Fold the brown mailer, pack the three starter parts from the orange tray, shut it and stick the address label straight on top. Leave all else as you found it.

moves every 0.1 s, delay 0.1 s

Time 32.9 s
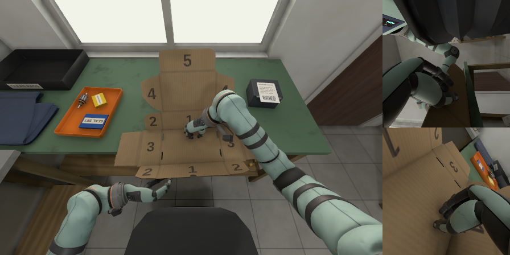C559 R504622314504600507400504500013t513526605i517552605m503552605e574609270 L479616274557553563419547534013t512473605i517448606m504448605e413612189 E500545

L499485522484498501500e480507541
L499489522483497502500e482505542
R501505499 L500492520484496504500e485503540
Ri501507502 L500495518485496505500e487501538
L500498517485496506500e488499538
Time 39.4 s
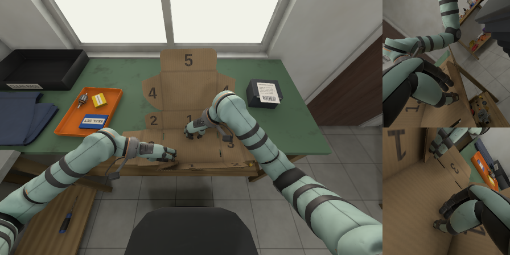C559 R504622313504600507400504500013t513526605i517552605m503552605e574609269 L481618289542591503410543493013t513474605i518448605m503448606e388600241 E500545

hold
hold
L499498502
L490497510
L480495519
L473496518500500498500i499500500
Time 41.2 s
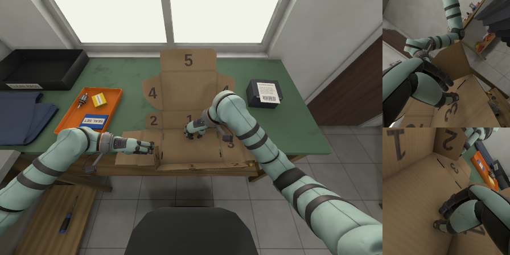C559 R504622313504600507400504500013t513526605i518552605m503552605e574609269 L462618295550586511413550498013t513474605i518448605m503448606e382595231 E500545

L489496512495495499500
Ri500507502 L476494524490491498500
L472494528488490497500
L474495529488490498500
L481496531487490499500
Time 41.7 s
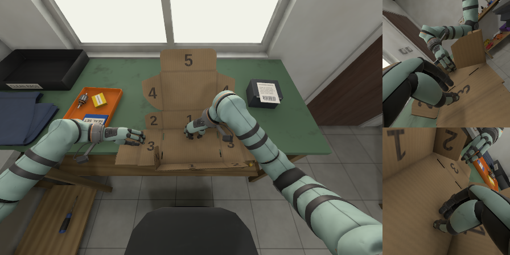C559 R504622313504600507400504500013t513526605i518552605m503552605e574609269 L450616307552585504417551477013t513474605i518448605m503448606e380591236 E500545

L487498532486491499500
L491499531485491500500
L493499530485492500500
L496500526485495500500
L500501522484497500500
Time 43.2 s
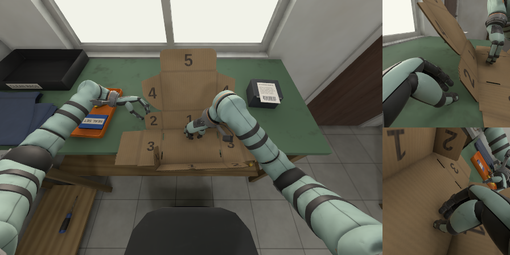C559 R504622313504600507400504500013t513526605i518552605m503552605e574609269 L452619336556565448424515437013t513474605i518448605m503448606e398586274 E500545

L510503486
L499499480
L495496478502500500500
L496494478505500500500
Ri500508502 L499493482510501500500
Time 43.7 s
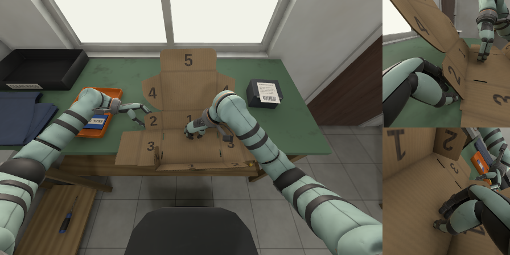C559 R504622313504600507400504500013t513526605i518552605m503552605e574609269 L454620326556568451424517437013t513474605i518448605m503448606e392590264 E500545

Ri500508502 L502492485514502499500
Ri500508502 L503491487516504498500
Ri500508501 L504491488517505498500
L506492489517506498500
L508492490516506498500
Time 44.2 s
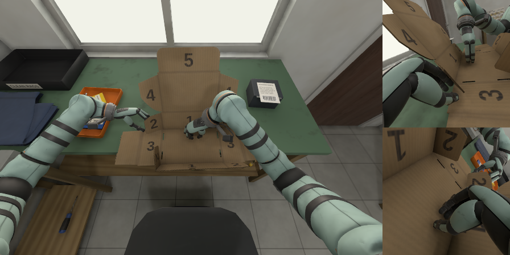C559 R504622313504600507400504500013t513526605i518552605m503552605e574609269 L455617320554578468421534449013t513474605i517448605m503448606e389593256 E500545

L509492490516506498500
L510493490516506499500
L511494492516506500500
L512494494516507500500i501500500
L513494496516507500500
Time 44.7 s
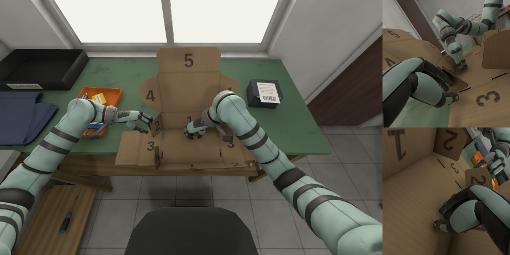C559 R504622313504600507400504500013t513526605i517552605m503552605e574609269 L460614316553584488417548472013t513474605i517448605m503448606e390597251 E500545

L514495497516506501500
L516496498514505503500
L519497500510504504500i499499500
Ri501508503 L522498503505503504500m501499500
L523499506502501504500m501498500
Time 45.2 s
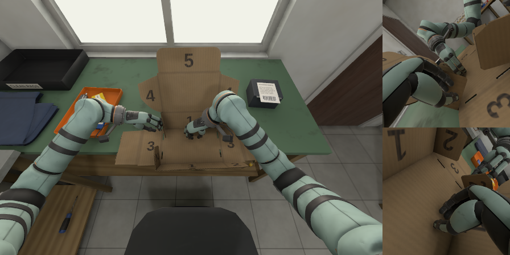C559 R504622313504600507400504500013t513526605i518552605m503552605e574609269 L470612316548588504412548493013t513474605i518448605m503449605e395600254 E500545

L522503509500500503500
L520506511
L517509513
L513511513
Ri501508501 L507507508m499498501
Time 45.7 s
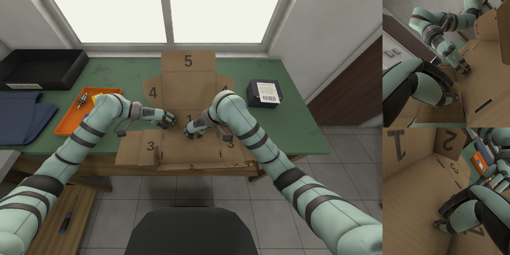C559 R504622313504600507400504500013t513526605i518552606m503552605e574609269 L479616322545589503411546493013t513474605i517448605m504448605e401601260 E500545

hold
hold
hold
hold
L499498498
L492492491
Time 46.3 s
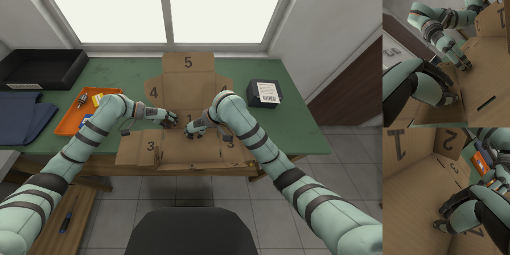C559 R504622313504600507400504500013t513526605i518552605m503552605e574609269 L480617323545589504411546493014t513474605i517448605m503447606e403602261 E500545

L482486484
Ri500508502 L475487484500500498500m500501500
L472492487499500496500
L474497492496500495500
L478500497492500496500
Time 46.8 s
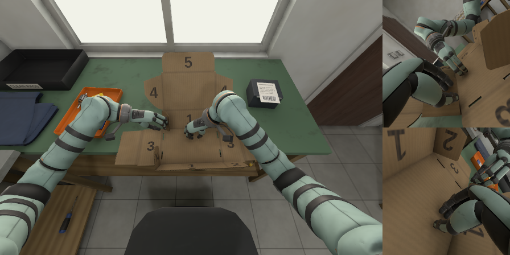C559 R504622313504600507400504500013t513526605i518552605m503552605e574609269 L469612316549587503413549492014t513474605i517448605m503447606e393600253 E500545

L483502501488500497500
L487502502486500497500
L493501501491500498500
L498499500497500500500
hold
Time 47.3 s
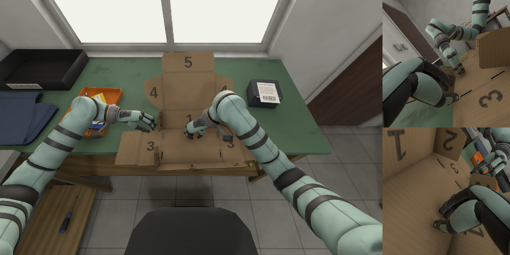C559 R504622313504600507400504500013t513526605i518552605m503552605e574609269 L461613316554584488416551483013t513474605i517448605m503447606e391597253 E500545

hold
R503491500500500502500 L488494492507500503500
R508479499499500506500 L477486484513501506500
R522478496499500509500i500498499 L487477482511501511500
R539486493499499510500i500494499e528503481 L504470482506501515500e485477504
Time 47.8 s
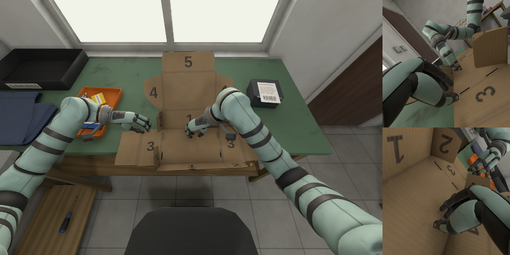C559 R507617312498600506400498500017t513526605i518560607m503552605e580607268 L455609311547588497412547489013t513474605i517448605m503447606e385592247 E500545

R550493493498499511500i500493499e532505473 L515468484503501518500
R555497493498499512500i500496499e533504470 L521471487503501518500
R556498493498499512500e532501469 L529480492502500518500
R555498493498499511500e530498471 L536488496502498518500
R555498493498499511500e528495473 L541493498502497517500
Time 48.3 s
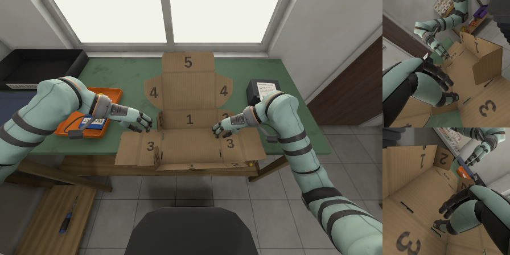C559 R534614310476597502403476499014t513526605i518552605m503552605e597609252 L465597306514599503401515491013t513474605i517448605m503447606e383577264 E500545

R552498490499499511500e524495474 L542498499502498516500
R540500482504499511500e514502467 L541510500502499510500
R526503472509498511500e502510458 L538523500501499504500
R514505464512498511500e492514452 L533533500
R508505461514498510500e486515449 L529538500
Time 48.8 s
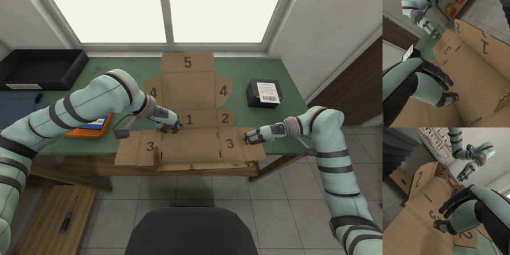C559 R554614300455589509410456493014t513526605i518552605m503552605e602612230 L486603306494600506401494488013t513474605i517448605m503447606e401580280 E500545

R505506462516498510500 L521539499
R503506465516498509500 L513537499
R500505471517498505500 L505530499
R496505477518499502500 L501520499
R493505480518500501500e468507474 L499510499
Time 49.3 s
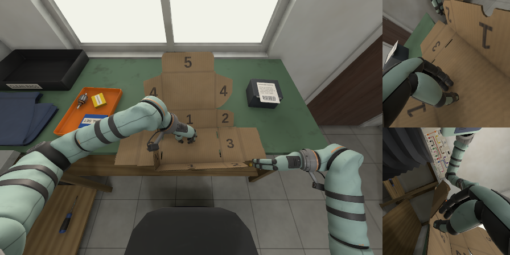C559 R556617283443575533418448476014t513526605i518552605m503552605e591617207 L495622307494600506401495488013t513474605i517448605m503447606e408591277 E500545

R492504482518500501500e467506477
R492504484519499501500e472503478 Li501499501
R491505486517499500500e480499477 L498504500500500501500
R488505492510500500500e489497483
R485504498503501499500e495498492 Li501498502
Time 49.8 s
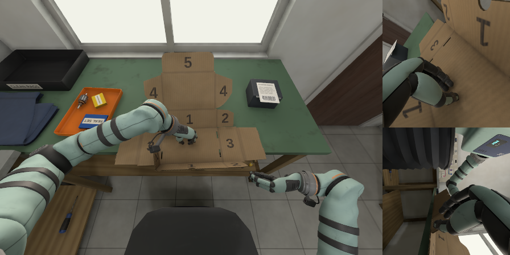C559 R552620276441560555419457460014t513526605i518552605m503552605e578618196 L495622307495600506401496488012t513474605i518449605m503448605e408592277 E500545

R481505504496501498500e499500500
R479505509493501498500e503502506 L497505499
R486502506495501499500e503502505 Li500496501
hold
hold
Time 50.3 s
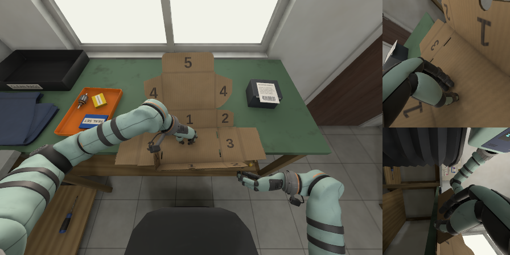C559 R544623277444563553417457464014t513526605i518552605m503552605e577618195 L495622308495600506401496488012t513474605i518450605m503448606e408592277 E500545

R500499500 Li501496501
R500499502 Li501496501
R503497509 Li501495501
R507494517
R506493521497500499500 L498505499
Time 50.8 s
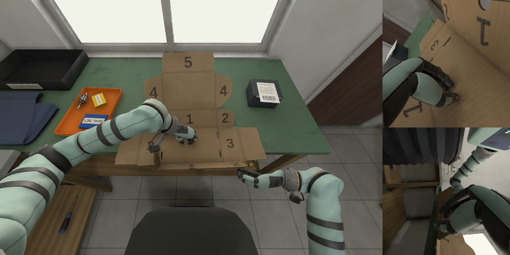C559 R545622280444563553417457464014t513526605i518552605m503552605e578618197 L495622308495600506401496488013t513474605i518449605m503448606e408592278 E500545

R502492521492500499500
R499491520487501499500
R496490518484501499500e518499531
R493491517483500499500
R491491517483500499500 Li500495502
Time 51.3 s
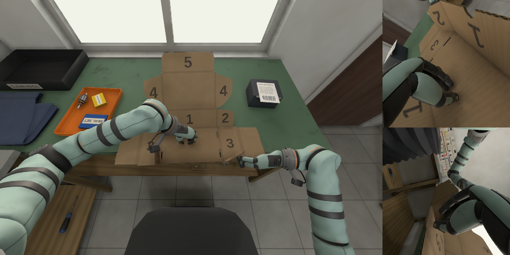C559 R544618292445576536416451475013t513526605i518552605m504552605e591618217 L495622307495600506401496488013t513474605i518449605m503448606e408592277 E500545

R488492515483501499500
R486493513483501497500 Li500494502
R484493511482501496500
R483494509483501497500m499501500e505494529
R481495506486501497500e500496525 Li501493502
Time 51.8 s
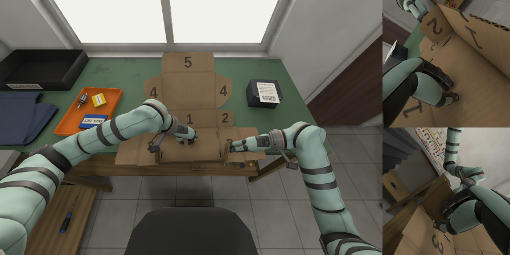C559 R537615298450586509413451493013t513526605i518552605m504551605e597615234 L495622307495600506401496488013t513474605i517449605m503448606e408592277 E500545

R479495502489501496500e498497521
R477496498494500495500m500501500e495499515
R476498494498500496500e491502509
R477500490500500497500e490505501 Li501493502
R480502486e489507496 Li501492502
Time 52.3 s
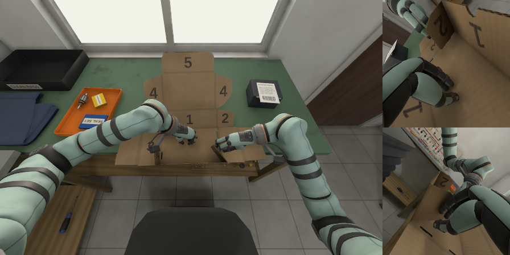C559 R525615296457590500410457499013t513526605i518551605m503552605e594615240 L495622307495600506401496488013t513474605i518449605m503448606e408592277 E500545

R483504483e489508490
R486506483500500500500e491507487
R492503489e494504492
hold
hold
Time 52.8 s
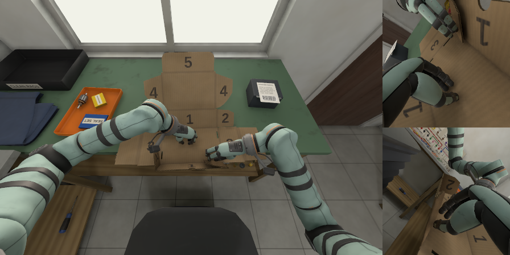C559 R519617289458591500409458498013t513526605i518552605m503552605e591618235 L495622307495600506401496488013t513474605i518448605m503448606e408592277 E500545

R500499500
hold
R501499501 Li501492502
R508495509i500501500
R516492518
R522493518500500502500
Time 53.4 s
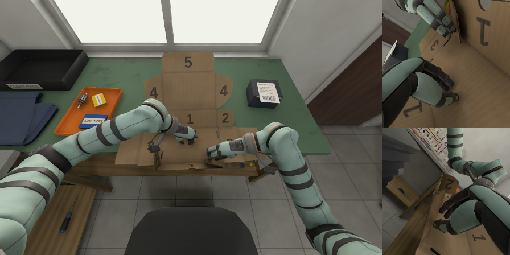C559 R521616291458591500409458498014t513526605i518553605m503552605e592617237 L495622307495600506401496488013t513474605i518448605m503448606e408592277 E500545

R526496514500500503500
R526499508503500504500e508497494
R525501503506500505500i500499500e503501486 Li500491502
R520502498509500504500
R515501496512500503500 Li500491501
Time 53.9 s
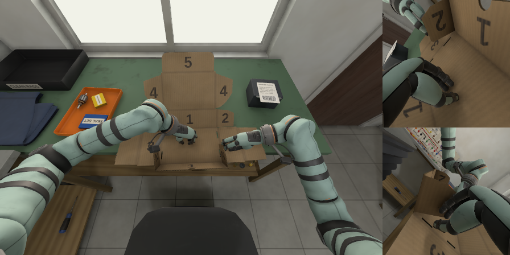C559 R535615298451587505413451496014t513526605i518552605m503552605e597614234 L495622307495600506401496488013t513474605i518448605m503448606e408592277 E500545

R508500497508500501500
R502500499
Li501491502
hold
hold
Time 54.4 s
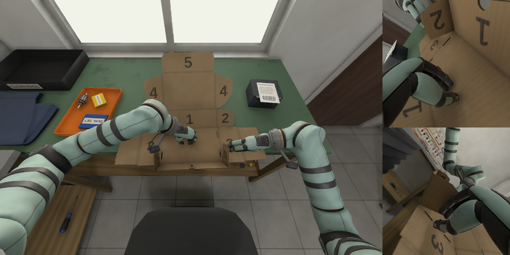C559 R538616297449585513414450491013t513526605i518552605m503552605e597615231 L495622307495600506401496488013t513474605i518448605m503448606e408592277 E500545

hold
R507498509496505498500
R514498518491511496500 Lm501500500
R517498521489513496500 Li501492503
R517497521489514496500
R516497520489514495500e507493513
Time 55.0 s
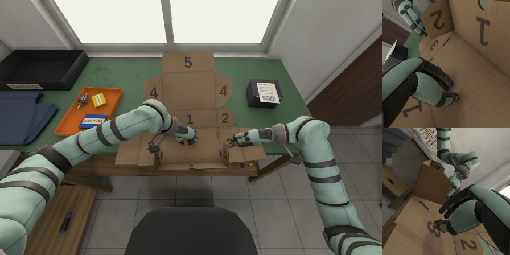C559 R543615304455589509411454508013t513526605i518552605m503552605e600613235 L495622307495600506401496488013t513474605i518448605m504448606e408592277 E500545

R514498520489513495500 Lm499500500
R511498521489512494500
R508497522489512493500
R505497522488511493500 Li501490502
R503498522488511493500
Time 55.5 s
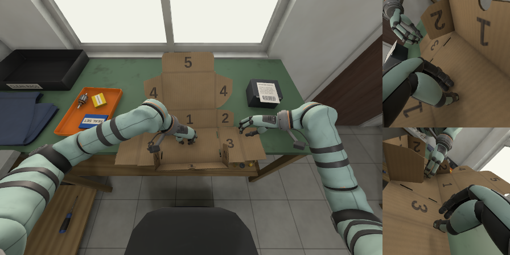C559 R551615315466594499413469538013t513526605i518552605m503552605e605607244 L495622307495600506401496488013t513474605i518449606m503448606e408592277 E500545

R502498522489511492500
R502498521488511493500e499486526
R501499520487508495500e497486528
R499499519485504496500e496483531
R497500518484502498500
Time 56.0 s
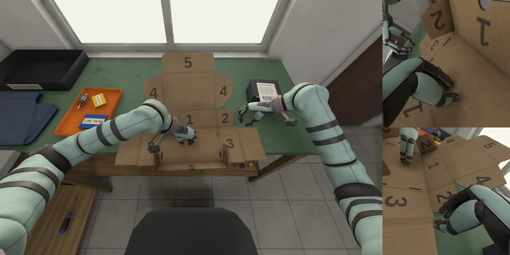C559 R552615328477595478420494560013t513526605i518552605m503552605e606596263 L495622307495600506401496488013t513474605i518448606m503448606e408592277 E500545

R496500518483501499500
R496501517483500499500
R496501516483500499500
R496501516483500499500 Li501489502
R496501516483500499500
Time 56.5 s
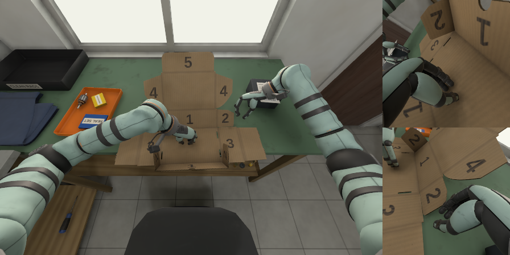C559 R550616336479582448420517558013t513526605i518552605m503552605e598585280 L495622307495600506401496488013t513474605i518448606m503448606e408591277 E500545

R495502515483500499500 Li501489501
R493503513484500499500
R489504508489500499500
R485505502495500499500
R481506497
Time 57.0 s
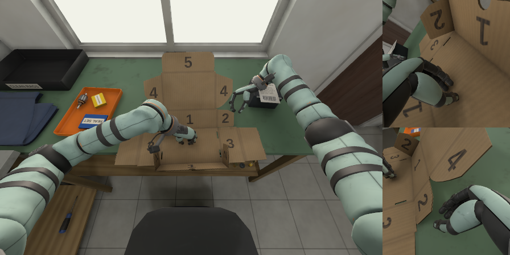C559 R546617342480565427420533551013t513526605i518552605m503552605e584578292 L495622307495600506401496488013t513474605i518447605m503448606e408591277 E500545

R481507494
R492505487 Lm501500500
R503501479
R507497475 Li500491503
R507496476502500500500
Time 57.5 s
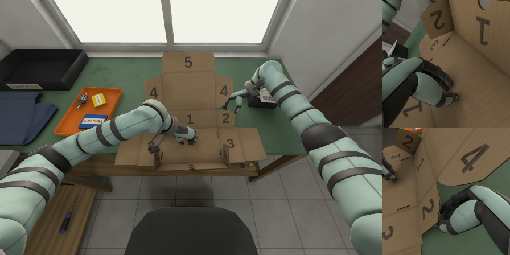C559 R542620335481566427421533551013t513526605i518552605m503552605e591584285 L495622307495600506401496488014t513474605i518447605m504448605e408592277 E500545

R504494480508500501500
R501492484514500503500t500500499 Lm499500500
R500492487516498506500
R500493489516496509500e506518480
R499493491515495510500
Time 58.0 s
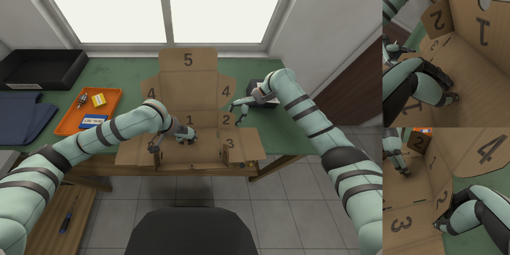C559 R543617327477579443418516555013t513527604i518553605m503552605e600592273 L495622307495600506401496488013t513474605i517448605m503448605e408592277 E500545

R498493491514495510500t500500501 Li501490503
R497494490515495510500 Li501490503
R496495490515494509500 Li501490502
R495495491515493508500
R494495492515493509500 Li502489501
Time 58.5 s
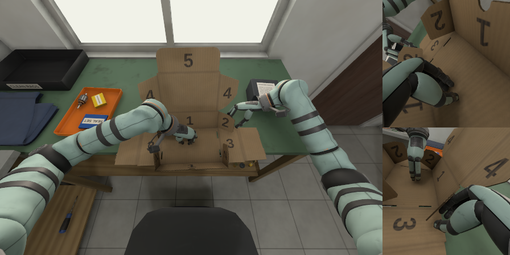C559 R541615323467587464413486547013t513526605i518552605m503552605e601601263 L495622307495600506401496488013t513474605i517449606m503448605e408591277 E500545

R494496492514492509500
R493497493514492508500
R492496494515492507500e487513492
R492496494515491505500e486511495 Li501489502
R491497495515490504500
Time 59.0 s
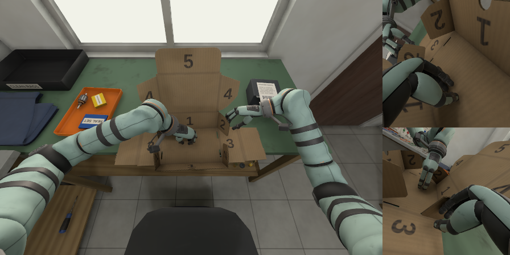C559 R538613320457589482411463528012t513527605i518551605m503552605e597606258 L495622307495600506401496488013t513474605i518448605m503448605e408591277 E500545

R489498496515490503500i500501500
R487498497514490502500
R486497498512492501500
R481498500507495500500m501501500
R477500503m501501501 Li500489502
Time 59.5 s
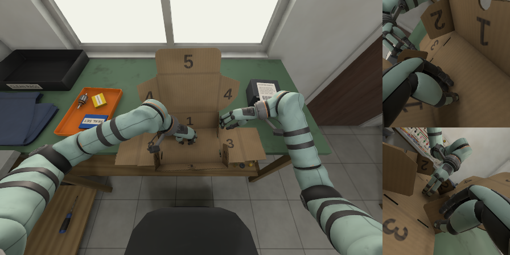C559 R532612319454589499411454501012t513527605i518552605m503551605e591610257 L495622307495600506401496488013t513474605i518448605m503448605e408592277 E500545

R476503506
R478506509m500502501
R481509512e479503510
R484511513
R491507508
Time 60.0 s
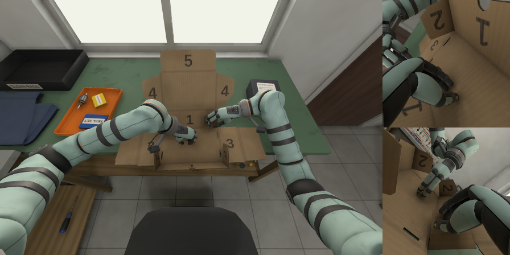C559 R519616324454589499411454498013t513527605i518552605m504552605e580611263 L495622307495600506401496488013t513474605i517448605m503448605e408592277 E500545

Li501489502
hold
hold
Rm499501500 Li501490502
R502498499
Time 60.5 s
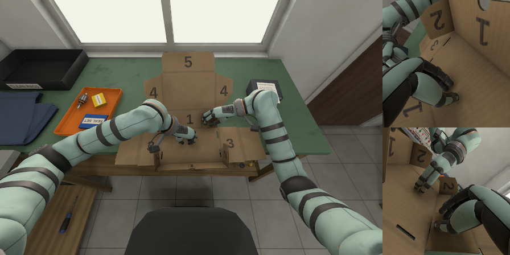C559 R517617325455589500411455498013t513527605i518552605m504553605e579611263 L495622307495600506401496488013t513474605i518448605m503448605e408591277 E500545

R511492492
R521486485
R528487485m500499500 Li501490502
R531492490498500500500
R528497496494500500500
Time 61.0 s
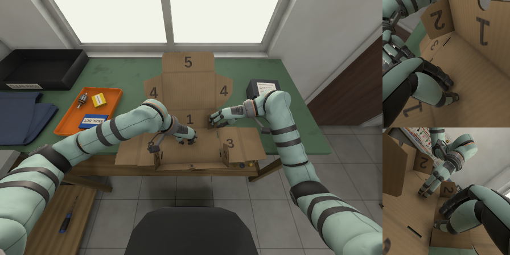C559 R525613320455589500411455498014t513527605i518552605m503553605e587611260 L495622307495600506401496488013t513474605i518448605m503448605e408592277 E500545

R521500501489500500500e513490505
R515501503485500500500e509489511
R511501504485499499500e508488512
R507501502491499499500
R502499501497500500500
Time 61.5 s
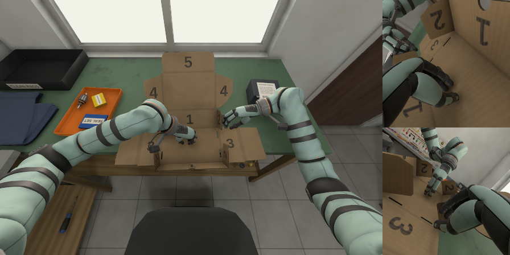C559 R536613320455587481411456508013t513527605i518552605m503553605e595605262 L495622307495600506401496488013t513474605i518448605m503448605e408591277 E500545

Li501490502
hold
R501498497500501500500t500498500i500502501m501502500
R504496487496503502500t500497500
R507494476493506505500t500498500i500502500
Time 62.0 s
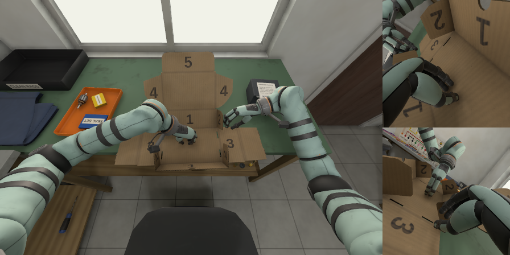C559 R537612319455587479411456510015t513526605i518553606m503553605e597605260 L495622307495600506401496488013t513474605i518448605m503448605e408591277 E500545

R509492471492508507500t500496500i500504500m500504500
R509492470491508507500t500499500i500501500m500501500
R508492471490507507500t500495500i500506500m500505500
R507492473491507507500t500499500i500501500m500501500
R505493481491507507500t500494500i500506500m500506500e501506475
